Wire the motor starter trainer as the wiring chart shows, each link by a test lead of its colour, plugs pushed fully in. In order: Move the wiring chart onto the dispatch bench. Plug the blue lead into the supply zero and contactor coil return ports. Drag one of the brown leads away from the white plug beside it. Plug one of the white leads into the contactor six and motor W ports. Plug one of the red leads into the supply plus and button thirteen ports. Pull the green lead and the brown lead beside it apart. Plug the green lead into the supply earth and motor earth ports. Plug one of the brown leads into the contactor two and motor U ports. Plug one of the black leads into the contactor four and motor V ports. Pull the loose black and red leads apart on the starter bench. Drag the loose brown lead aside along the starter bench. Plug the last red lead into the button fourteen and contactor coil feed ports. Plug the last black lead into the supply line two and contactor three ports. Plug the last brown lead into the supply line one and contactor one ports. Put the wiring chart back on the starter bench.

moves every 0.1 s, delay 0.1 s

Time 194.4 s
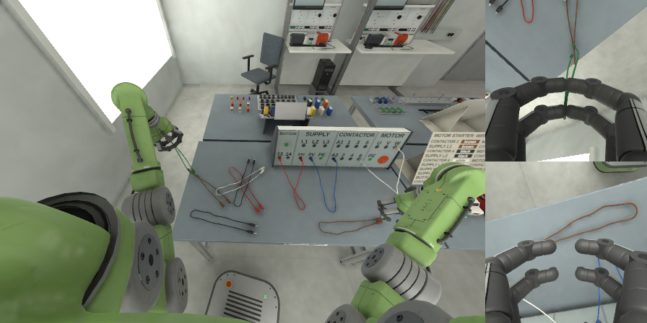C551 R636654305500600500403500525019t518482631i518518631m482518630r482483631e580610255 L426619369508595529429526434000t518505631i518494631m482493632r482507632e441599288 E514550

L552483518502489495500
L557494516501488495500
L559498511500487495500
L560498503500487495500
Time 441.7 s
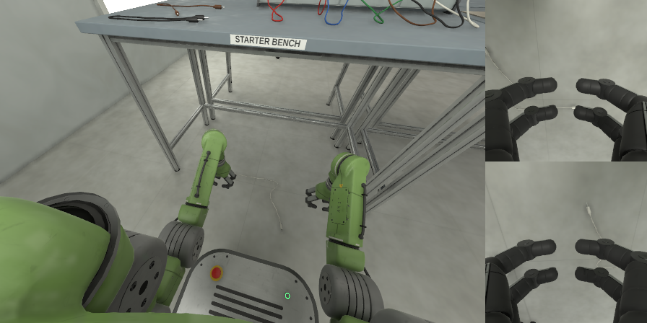C551 R575659319501600501404500529020t519482631i518518630m482518630r482482630e554616247 L473658345500600500404500527019t518518631i518482631m482483631r482517631e457617273 E514550

R500518499e500519500 L500518500e500519500
R500517499e500519500 L500518500e500519500
R500519500e500519500 L500519500e500520500
R500519500e500519500 L500519500e500520500
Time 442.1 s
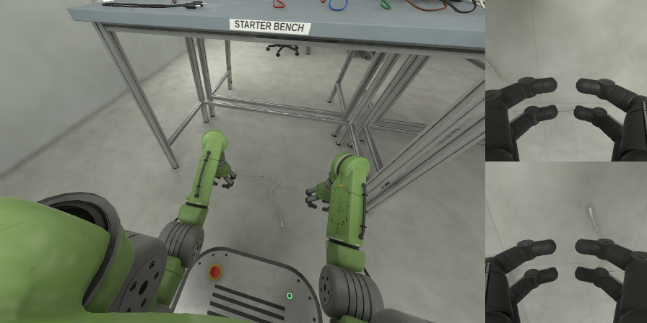C551 R575659319501600501404500529020t519482631i518518630m482518630r482482630e554616247 L473658345500600500404500527019t518518631i518482631m482483631r482517631e457617273 E514550

R500518500e500519500 L500518499e500519500
R500517500e500519500 L499517499e500518500
R500518500e500519500 L500518500e500518500
R500518499e500518500 L500518500e500518500
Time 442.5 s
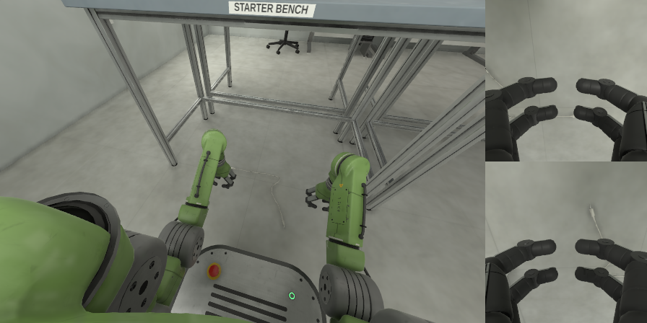C551 R575659319501600501404500529020t519482631i518518630m482518630r482482630e554616248 L473658345500600500404500527019t518518631i518482631m482483631r482517631e457617273 E514550

R500516499e500517500 L500516500e500517500
R500512500e501515501 L500513500e500515501
R500509500e501513501 L500509500e501513501
R500506500e500508501 L500506499e501508501
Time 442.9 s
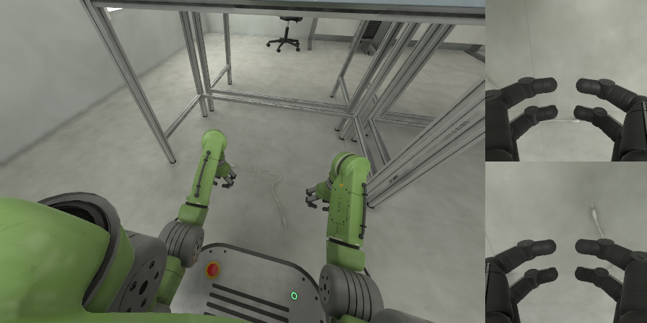C551 R575658319501600501404500529020t519482631i518518630m482518630r482482630e554616248 L473658345500600500404500527019t518518631i518482631m482483631r482517631e457618274 E514550

Re500503500 Le500504500
hold
hold
hold
B501501494
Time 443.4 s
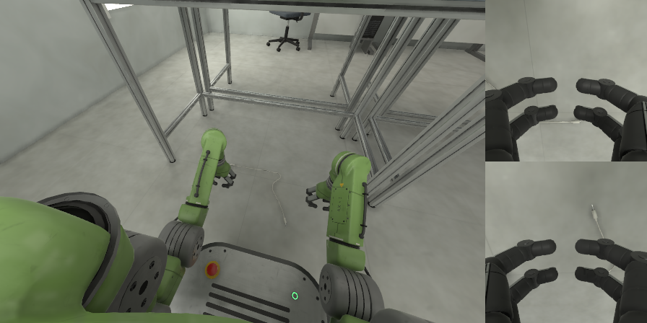C551 R575658319501600501404500529020t519482631i518518630m482518630r482482630e554617248 L473658345500600500404500527019t518518631i518482631m482483631r482517631e457618274 E514550

B503504482
B507507468
B510509456
B512511445
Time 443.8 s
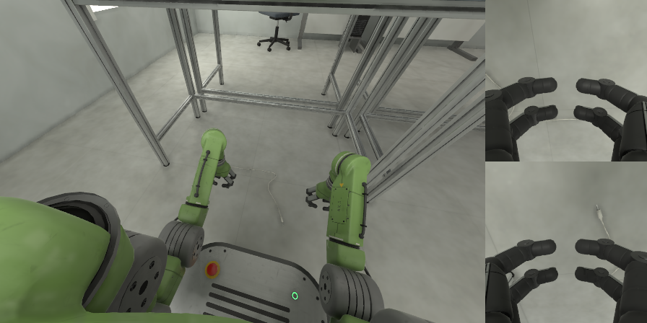C551 R575658319501600501404500529020t519482631i518518630m482518630r482482630e554617248 L473657345500600500404500527019t518518631i518482631m482483631r482517631e457618273 E514550

B513513435
B515514428
B516515423
B516515422
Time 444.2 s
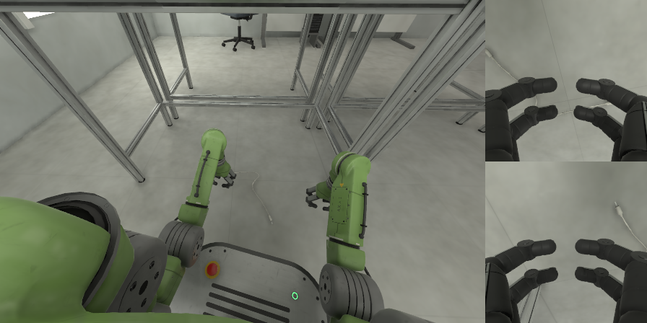C551 R575658319501600501404500529020t519482631i518518630m482518630r482482630e554617249 L473658345500600500404500527019t518518631i518482631m482483631r482517631e456618272 E514550

B516515423
B516514426
B514513433
B512511442
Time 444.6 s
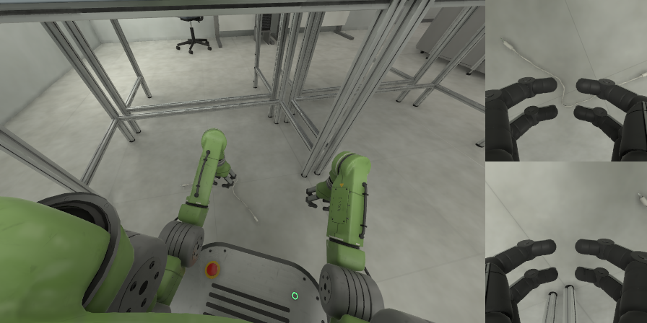C551 R575658319501600501404500529020t519482631i518518630m482518630r482482630e554617248 L473658345500600499404500527019t518518631i518482631m482483631r482517631e457618272 E514550

B509509453
B507507465
B504505479
hold
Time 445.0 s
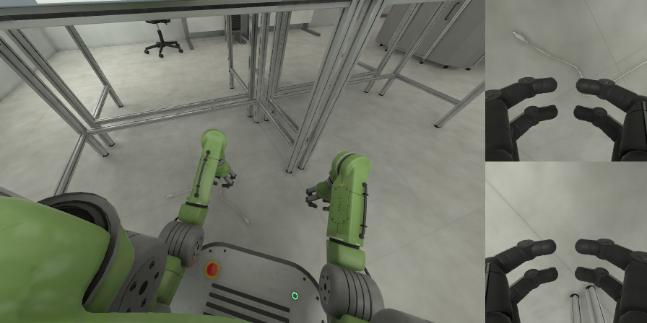C551 R575658319500600501404500529020t519482631i518518630m482518630r482482630e554617248 L473658345500600500404500527019t518518631i518482631m482483631r482517631e457618273 E514550

hold
hold
hold
R490504502500484500500t500499500i500502500m500501500r500499500e498505501 L478509503500483500500t500501500i500499500m500499500r500501500e500499500
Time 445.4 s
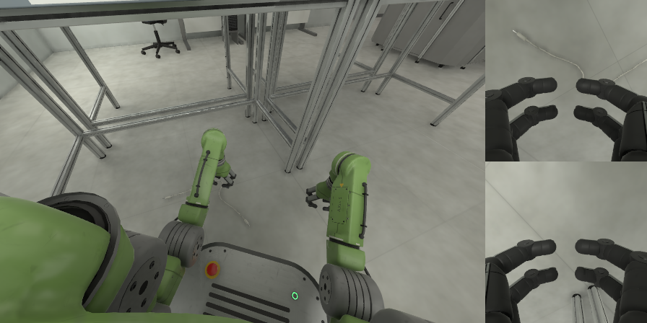C551 R575658319501600501404500529020t519482631i518518630m482518630r482482630e554617248 L473658345500600500404500527019t518518631i518482631m482483631r482517631e457618274 E514550

R481509504500469500500t500493500i500507500m500507500r500493500e496507500 L455518507500467500500t500507500i500493500m500493500r500507500
R477511505500462500500t500488500i500512500m500513500r500488500 L445522508501459500500t500512501i500488500m500487500r500513500
R477511504500461500500t500489500i500511500r500489500 L444521508501458500500t500511501i500489500m500488500r500512500
R477510504500461500500 L445521508501458500500
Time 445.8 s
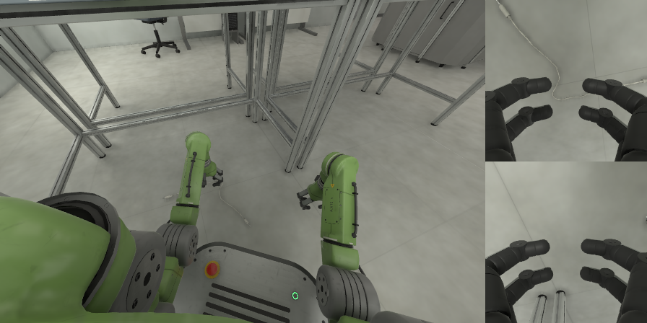C551 R568661321500600500401501486037t519473631i518526630m482526630r482474630e552618248 L456664347500600499402500482037t518527631i518474631m482474631r482526631e454619273 E514550

R476511504500461500500 L445522508501459501500
R476511504500461500500 L444522508501458501500
R477511503500461500500 L444522507500458501500t500500499i500499500
R477511503500462500500 L445522508501459501500
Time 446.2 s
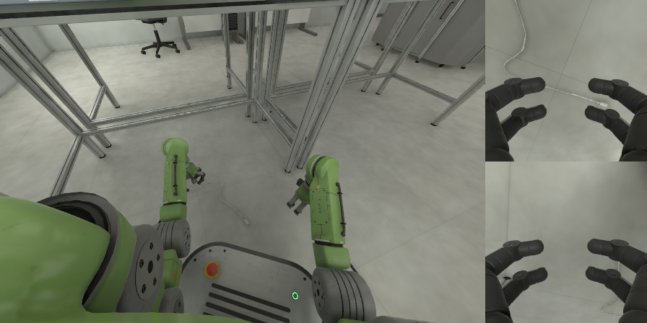C551 R558666322501600500424501435046t519469631i518531630m482531630r482469630e550618247 L433673351501600499429500430045t518531632i518470631m482469631r482531631e448621276 E514550

R477511502500462500500 L445522508501459501500
R476511501500461501500 L445521508501458501500
R476510501500461501500 L445521508501458501500
R477510500501462501500 L444521508501458501500
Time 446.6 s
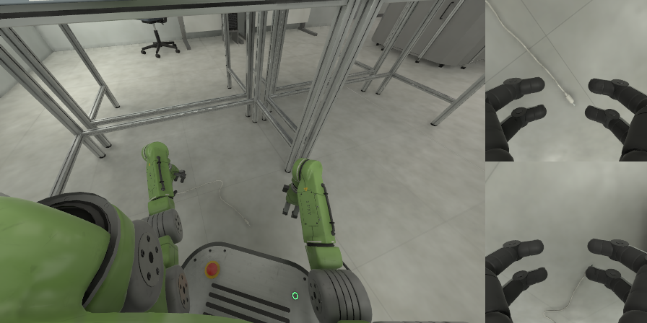C551 R548671323501600500471500404046t519469631i518531630m482531630r482469630e548618247 L410683354501600499481499402046t518531631i518469631m482469631r482531631e440622283 E514550

R477511500501462500500 L446522508501460502500
R477511499500462500500 L456527507501467502500
R477511499500462500500 L469530505501476501500
R477511498500462501500 L483520502501487501500
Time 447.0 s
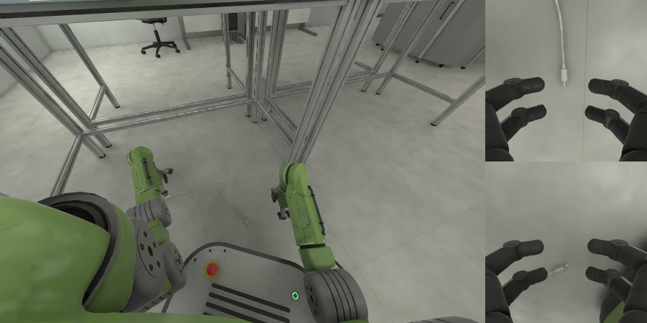C551 R538675323501600500526500403046t519469631i518531630m482531630r482469630e546619247 L390694357501600499532499405046t518531631i518469631m482469631r482531631e430620291 E514550

R476511498500462501500 L494506501
R477511498500462501500
R479510498500464500500 L500499500501500501500
R487506499500477500500
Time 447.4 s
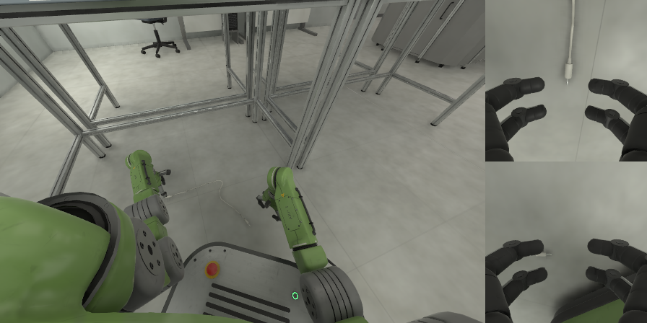C551 R528680322501600500573499432046t519469631i518531630m482531630r482469630e544619247 L387698357501600500539500408046t518531631i518469631m482469631r482531631e427621293 E514550

hold
R499499500501499501500
hold
hold
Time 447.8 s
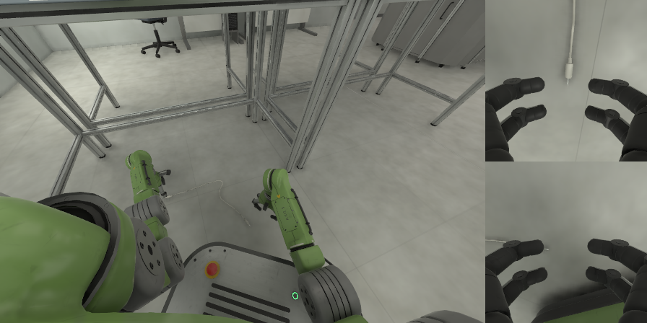C551 R526681322501600500582500443046t519469631i518531630m482531630r482469630e543619247 L387698357500600500539500408046t518531631i518469631m482469631r482531631e427621293 E514550

R492505499500485500500 L501499501
R482509498500470500500
R477511498500462500500 L501498501500499500500
R477511499500462501500
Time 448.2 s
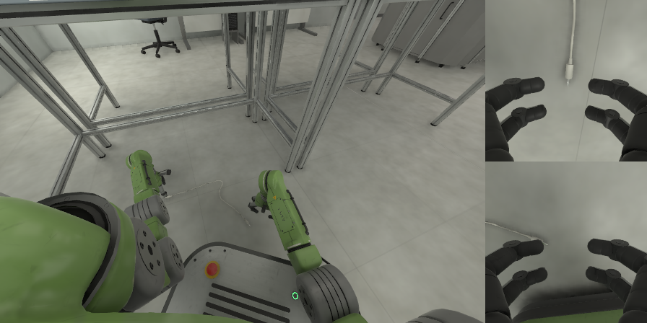C551 R521684322501600500595500468046t519469631i518531630m482531630r482469630e543619248 L388698358500600500539500408046t518531631i518469631m482469631r482531631e427621293 E514550

R477511498500462501500 L500498500500500500500
R477510498500462501500
R477511498500461501500
R478513499500462501500
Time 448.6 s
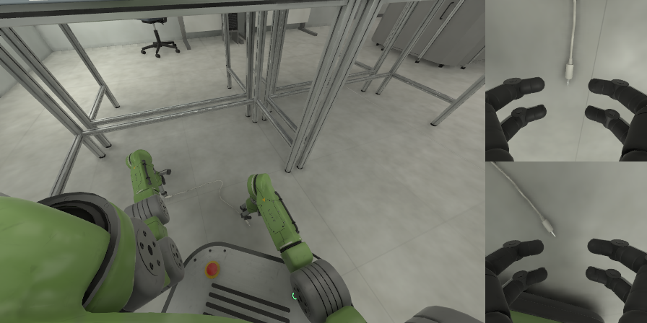C551 R511688321500600500597500523046t519469631i518531630m482531630r482469630e540619250 L388697358500600500539500408046t518531631i518469631m482469631r482531631e427621293 E514550

R481519499501469500500
R486524499501479500500
R493517499500489501500
hold
